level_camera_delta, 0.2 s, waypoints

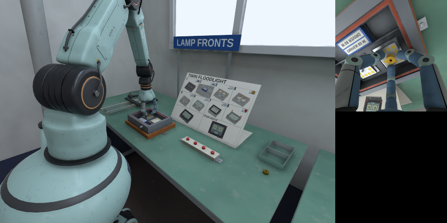R -120 393 843, 0 100 1, 31 -1 95, 28, tips 0 -22 147, 19 11 147, -19 11 146. Base. Camera 450, 0 41 91, 100 1 0

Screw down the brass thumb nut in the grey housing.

R501500501500445500501t500499500i500499500m500499500
